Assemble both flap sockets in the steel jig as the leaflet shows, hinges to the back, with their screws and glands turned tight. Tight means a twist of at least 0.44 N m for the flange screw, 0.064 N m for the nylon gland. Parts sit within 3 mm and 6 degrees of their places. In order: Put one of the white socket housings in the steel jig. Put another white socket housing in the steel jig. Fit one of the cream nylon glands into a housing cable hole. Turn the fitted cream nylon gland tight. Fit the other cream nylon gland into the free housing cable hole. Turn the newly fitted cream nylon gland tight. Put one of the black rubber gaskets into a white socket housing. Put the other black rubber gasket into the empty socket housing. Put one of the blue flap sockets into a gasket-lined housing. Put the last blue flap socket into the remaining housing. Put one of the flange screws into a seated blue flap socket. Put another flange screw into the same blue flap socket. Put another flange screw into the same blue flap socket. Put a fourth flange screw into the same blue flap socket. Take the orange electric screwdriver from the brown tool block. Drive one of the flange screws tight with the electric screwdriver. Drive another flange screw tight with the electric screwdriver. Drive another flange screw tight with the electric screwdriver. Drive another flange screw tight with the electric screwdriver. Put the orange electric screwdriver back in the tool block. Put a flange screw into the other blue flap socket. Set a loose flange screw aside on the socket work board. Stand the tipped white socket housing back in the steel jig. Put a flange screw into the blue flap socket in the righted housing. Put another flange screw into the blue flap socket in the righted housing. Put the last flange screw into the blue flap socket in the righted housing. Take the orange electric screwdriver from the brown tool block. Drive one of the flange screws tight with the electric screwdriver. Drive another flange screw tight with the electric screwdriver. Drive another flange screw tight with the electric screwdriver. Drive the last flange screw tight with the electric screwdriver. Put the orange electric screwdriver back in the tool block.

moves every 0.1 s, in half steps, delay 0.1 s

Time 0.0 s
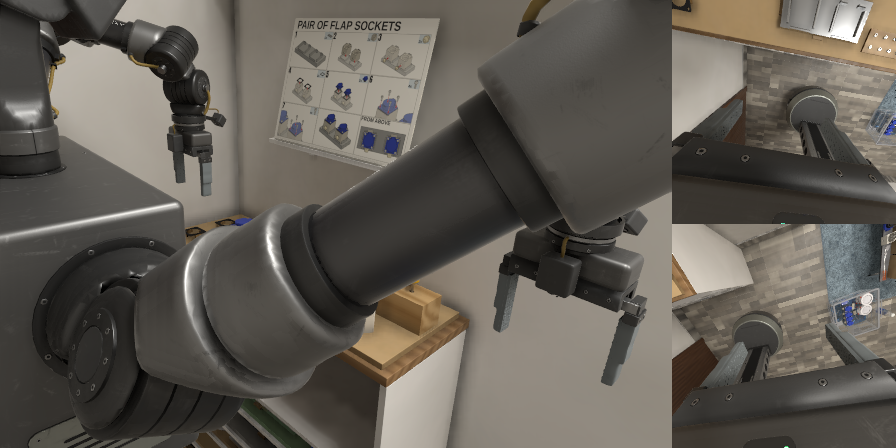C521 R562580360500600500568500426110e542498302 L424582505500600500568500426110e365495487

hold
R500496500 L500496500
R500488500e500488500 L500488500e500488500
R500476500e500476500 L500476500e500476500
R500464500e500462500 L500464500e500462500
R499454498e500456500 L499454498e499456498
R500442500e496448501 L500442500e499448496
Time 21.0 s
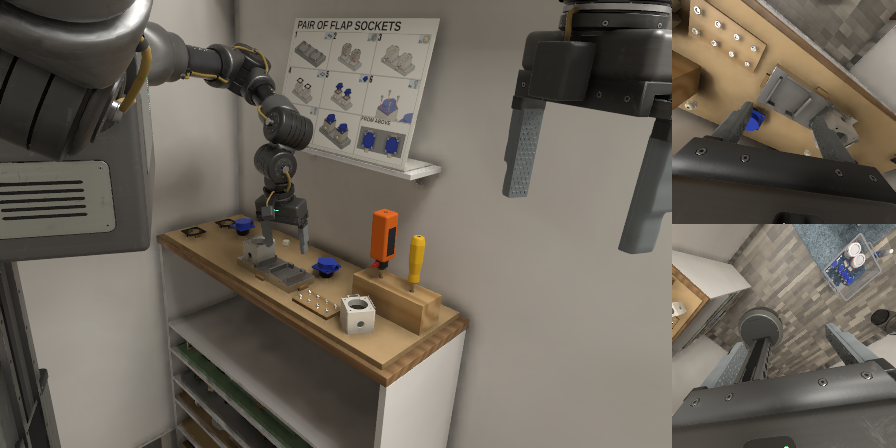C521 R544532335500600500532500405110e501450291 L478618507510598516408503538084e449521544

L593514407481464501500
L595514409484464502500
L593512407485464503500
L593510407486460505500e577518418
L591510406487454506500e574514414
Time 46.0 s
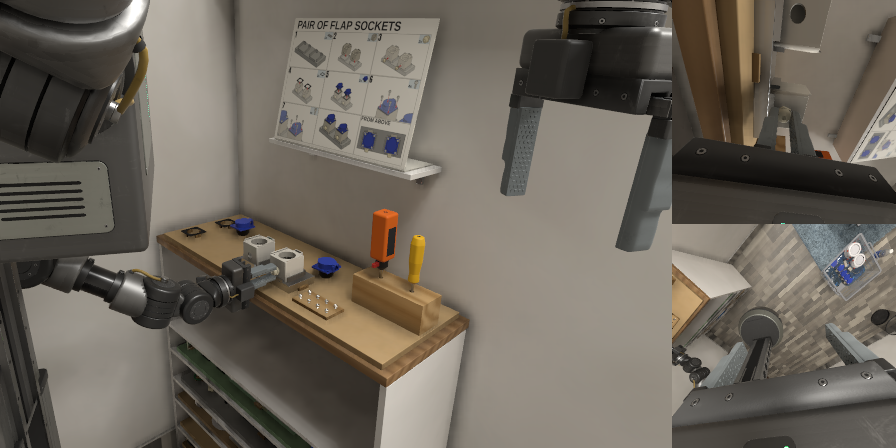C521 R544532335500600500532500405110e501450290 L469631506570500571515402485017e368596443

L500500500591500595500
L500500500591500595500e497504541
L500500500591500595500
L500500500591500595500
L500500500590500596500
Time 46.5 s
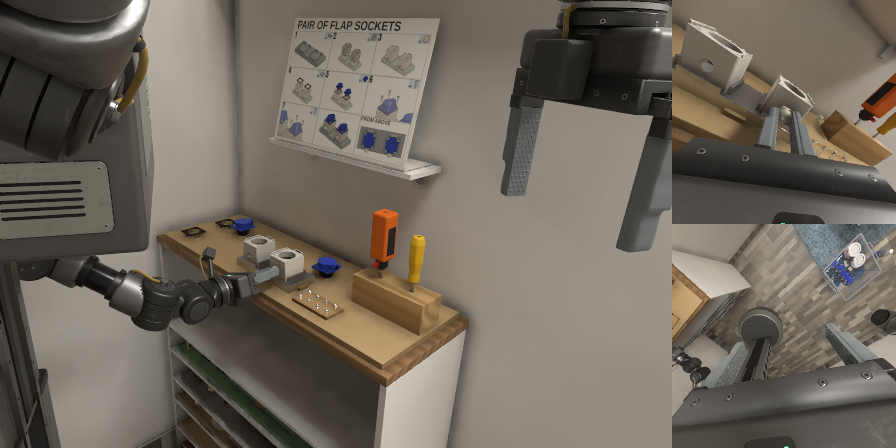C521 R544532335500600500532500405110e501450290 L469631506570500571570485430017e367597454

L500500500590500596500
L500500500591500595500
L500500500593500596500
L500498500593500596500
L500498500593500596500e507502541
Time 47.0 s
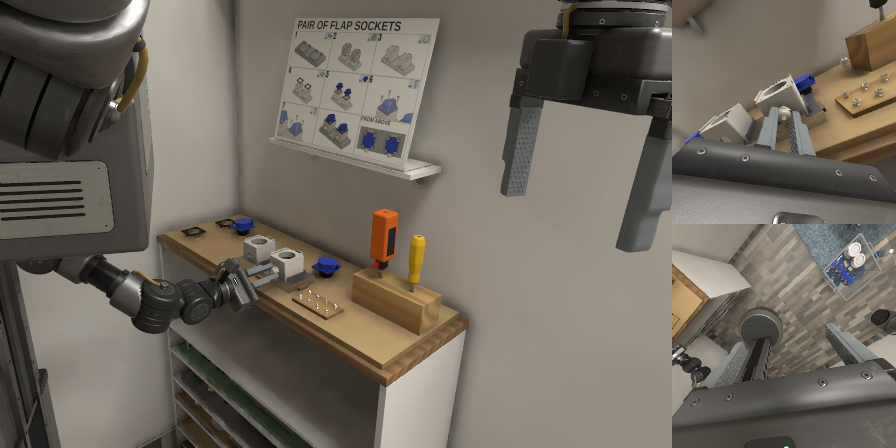C521 R544532335500600500532500405110e501450290 L469631506570500571548574453017e367598460

L500500500591502595500
L500500500591502595500
L500500500590500596500
L500500500591500595500
L500500500586500591511
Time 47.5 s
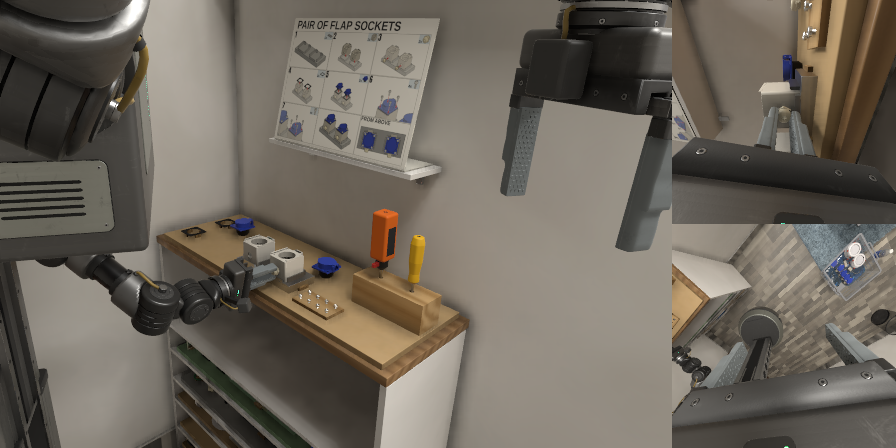C521 R544532335500600500532500405110e501450290 L469631506570500571474593525017e369598468

L500500500557500560500
L502498499526500526500
L500500500
L500500500495500493500
L500500500466500465500
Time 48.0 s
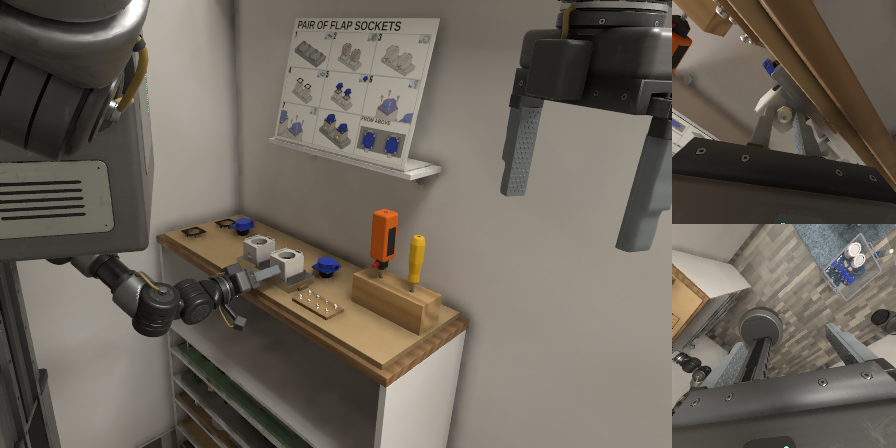C521 R544532335500600500532500405110e501450290 L469631506570500571442557557028e371599471

L500500500434500431500
L500500500415500411500
L500500500409500405500
L497500500409500405500e488498476
L497498500409500405500
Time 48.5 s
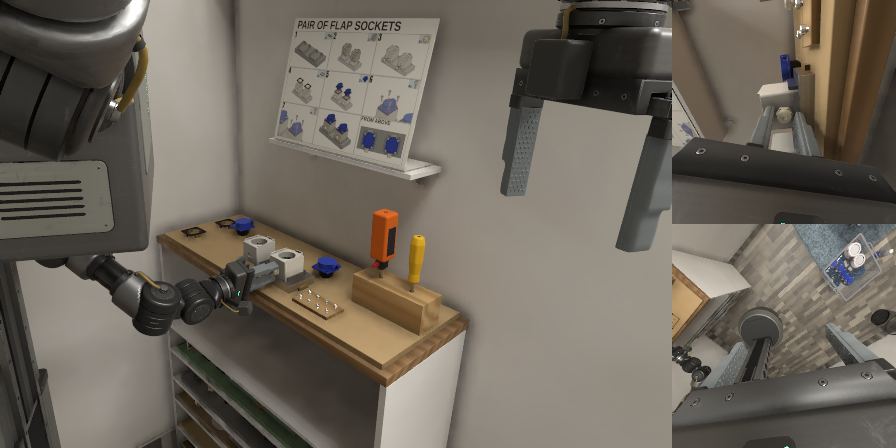C521 R544532335500600500532500405110e501450290 L469631506570500571484597516028e369598467

L498500501410500404500
L500500500409500405500
L500500500409500405500
L500500500409500405500
L500500500407500404500
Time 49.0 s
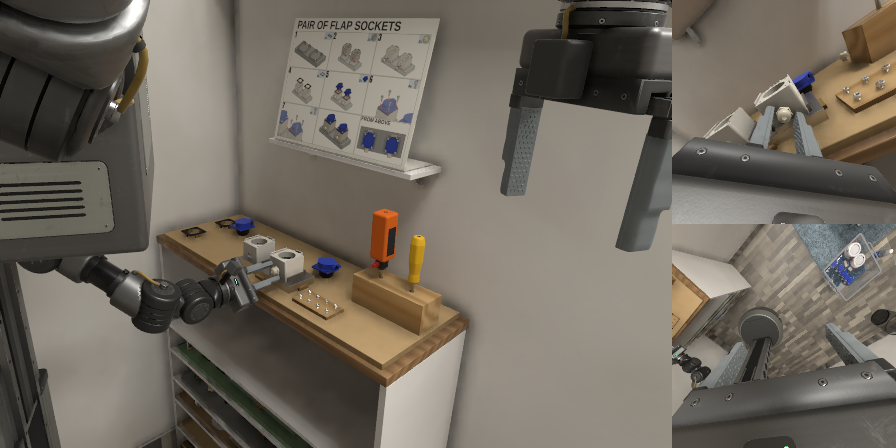C521 R544532335500600500532500405110e501450290 L469631506570500571554565446028e367598459

L499500498407500404500
L500500500409500405500e500496468
L500500500409500405500
L500500500409500405500
L499500498409500405500
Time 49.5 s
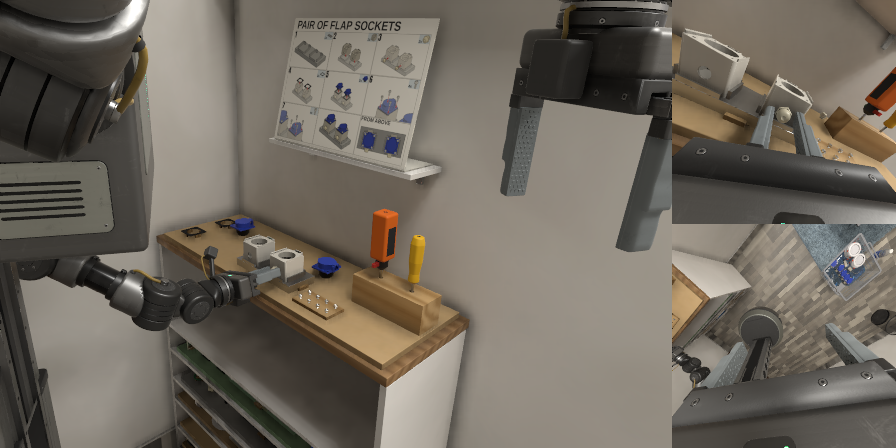C521 R544532335500600500532500405110e501450290 L469631506570500571562451438028e367597449

L500500500407500404500
L500498500410498404500
L500500500409498405500e508496467
L500500500409500405500
L498500501410500404500
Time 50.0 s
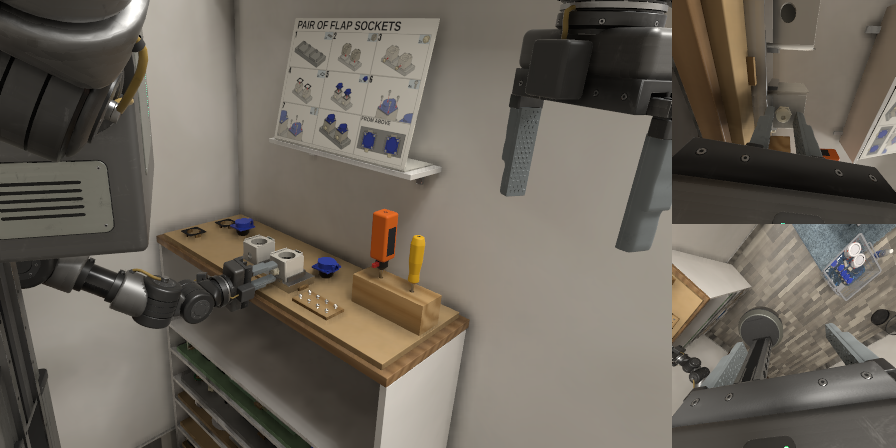C521 R544532335500600500532500405110e501450290 L469631506570500571506400495028e368596441

L498500501414500409472
L499500498443500440500
L500500500
hold
L500500500500500500500
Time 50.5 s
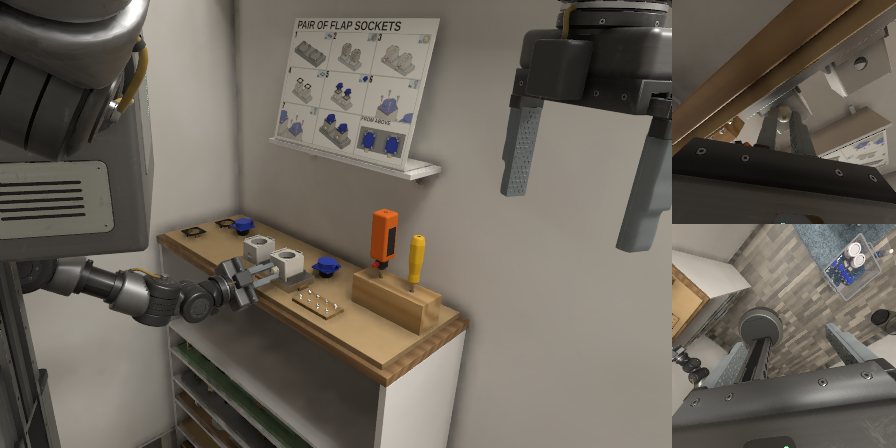C521 R544532335500600500532500405110e501450290 L469631506570500571452426547017e370595435

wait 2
L500500500533500536500
L500500500567500570500
L498502501589500594500
L498502501591500595500e487506544
L500500500593500596500
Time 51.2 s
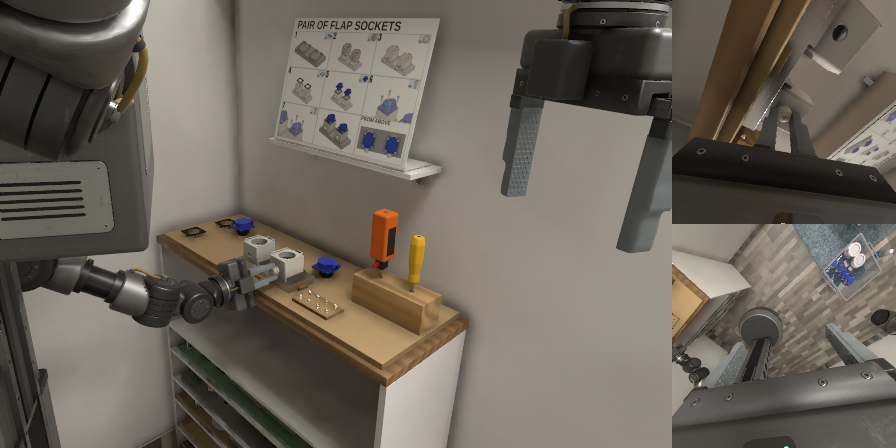C521 R544532335500600500532500405110e501450290 L469631506570500571484403517017e369595439

L500500500591500597500
L500498500591500597500
L500498500590502596500
L500498500591502595500
L500500500591500595500
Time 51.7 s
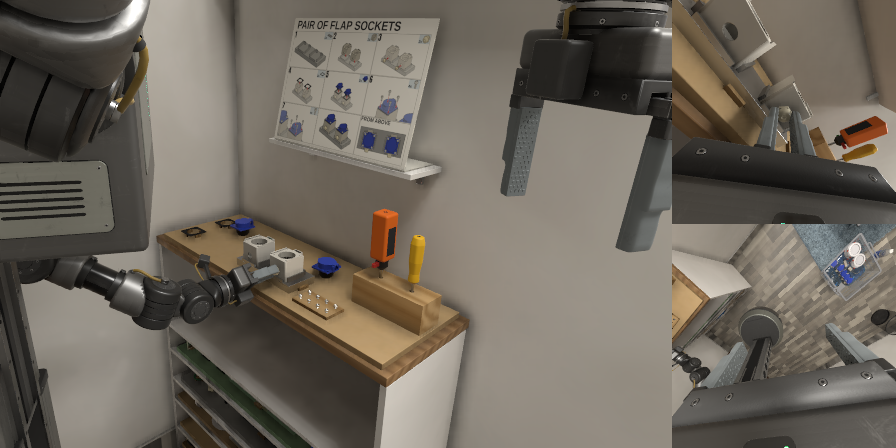C521 R544532335500600500532500405110e501450290 L469631506570501571555435447017e367597448

L500500500591500595500
L500500500593500596500e503504542
L500500500593500596500
L500500500593500596500
L500500500593500596500
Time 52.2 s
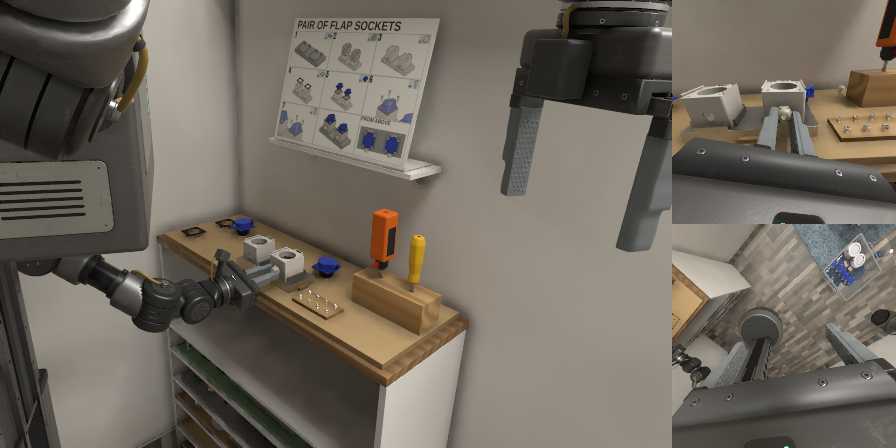C521 R544532335500600500532500405110e501450290 L469631506570500571562548439017e367598459

L500500500588500592500
L500500500568500572500
L500500500547500550500
L500500500534502535500
L500500500530502532500
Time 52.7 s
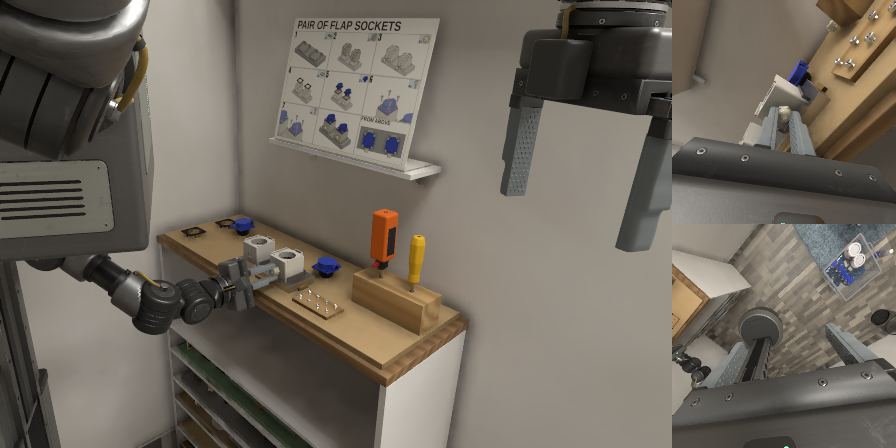C521 R544532335500600500532500405110e501450290 L469631506570500571518597482017e368598464

L500500500529500531500
L500498500534500535500
L500500500553500553500
L500500500574500577500
L502500499586500591500
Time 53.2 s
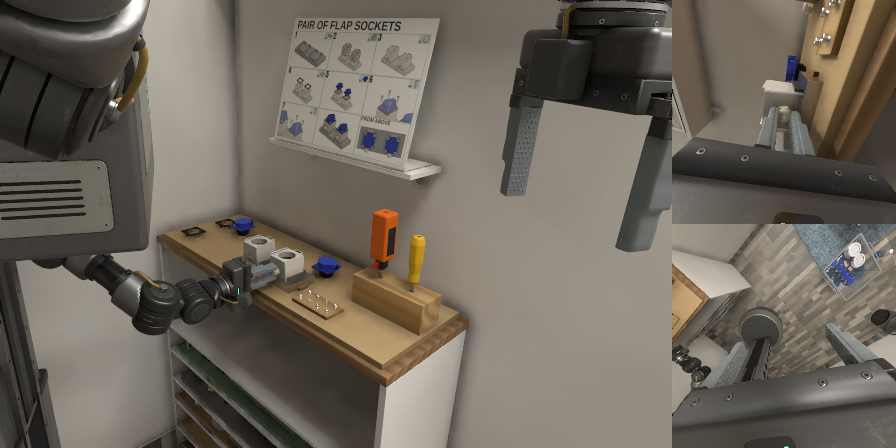C521 R544532335500600500532500405110e501450290 L469631506570500571487598512017e369598467

L500498500585500589511
L500500500557502560500
hold
L500500500506500505500
L500498500495500493500
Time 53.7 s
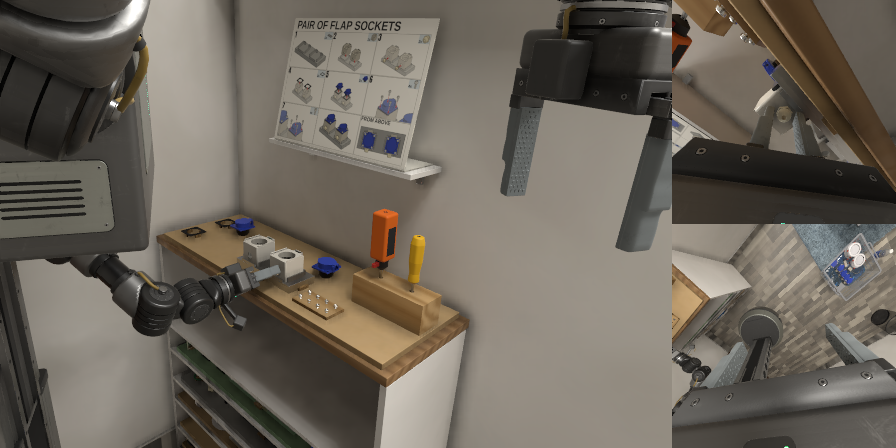C521 R544532335500600500532500405110e501450290 L469631506571500571442557558028e371598471

L500500500466500465500e499502496
L500500500434500431500
L500500500415500411500
L500498500409500405500
L500500500407500404500
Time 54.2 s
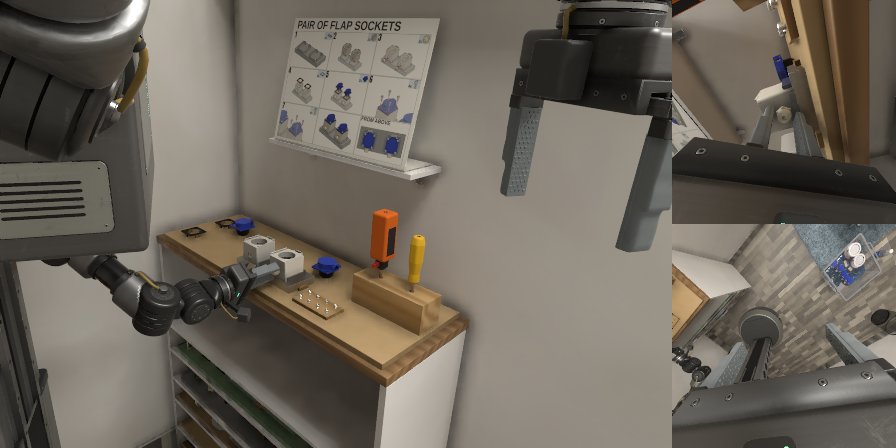C521 R544532335500600500532500405110e501450290 L469631506570500571469590531028e370598469

L500500500407500404500
L500500500409500405500
L499500498409500405500e495498472
L499500498409500405500
L500500500407500404500
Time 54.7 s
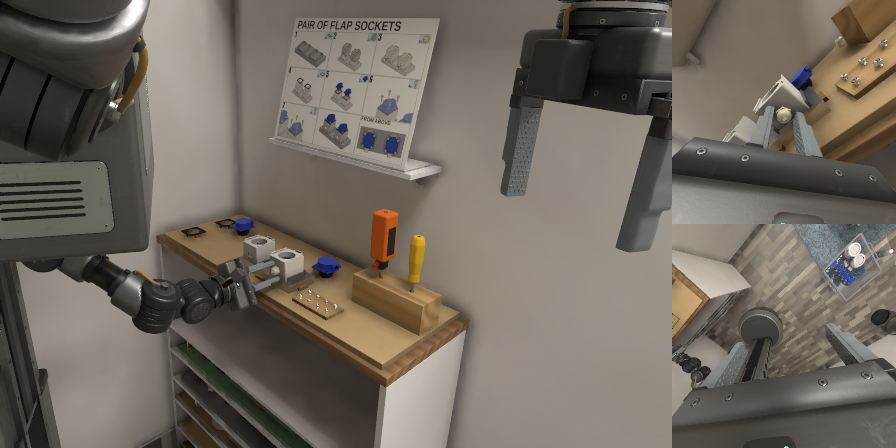C521 R544532335500600500532500405110e501450290 L469631506570500571543580458028e368598461

L498500501407500404500
L498500501409500405500
L500500500409500405500
L500500500409500405500
L500500500409500405500
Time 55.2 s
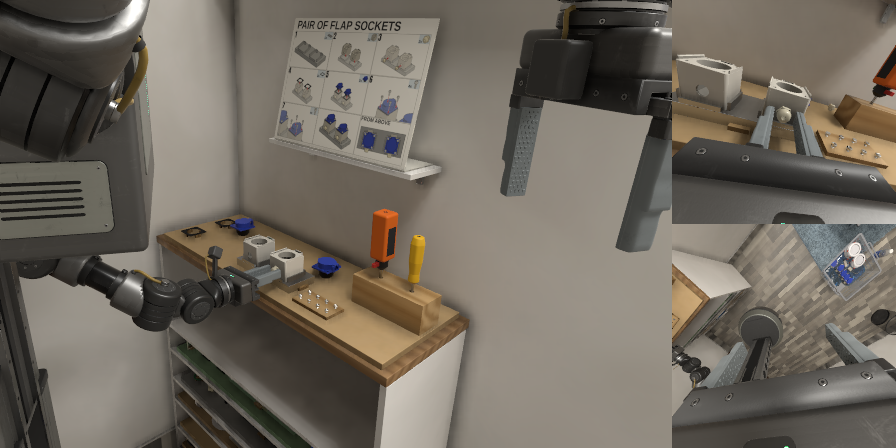C521 R544532335500600500532500405110e501450290 L469631506570500571570482431028e367597453

L500500500409500405500e502496469
L500500500407500404500
L500500500409500405500
L500500500409500405500
L500500500410500404500
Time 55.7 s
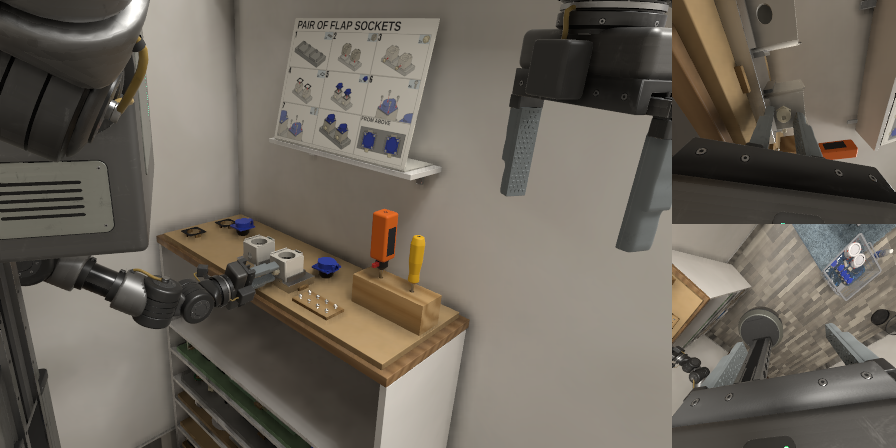C521 R544532335500600500532500405110e501450290 L469631506571501571513402488028e368596442

L499500498409498405500
L497500500414498409472e511496467
L500500500443500440500
L498500501476500473500
hold
